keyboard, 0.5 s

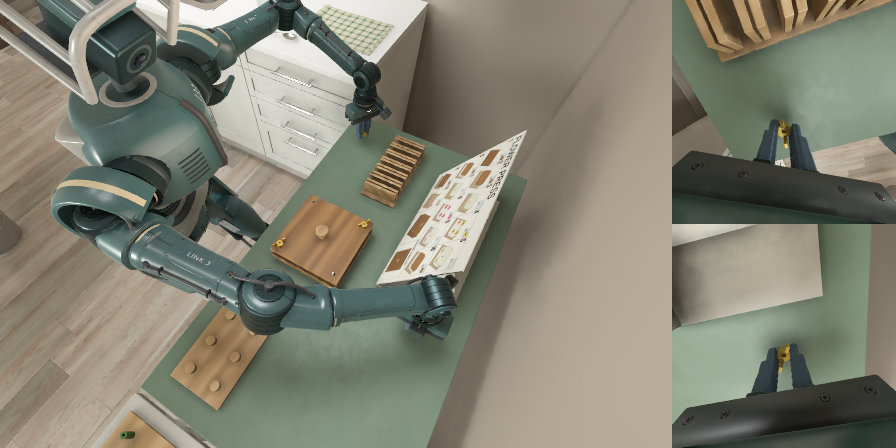R 176 811 210, 0 100 -1, 87 0 -50, 17. L 80 805 845, 0 100 0, -87 0 -49, 16. Base. Camera 1680, -1 85 52, 100 1 0

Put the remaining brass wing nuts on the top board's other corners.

R> a21 r59 s10 q53 x6 L> a23 r69 s46 q36 l1 x6
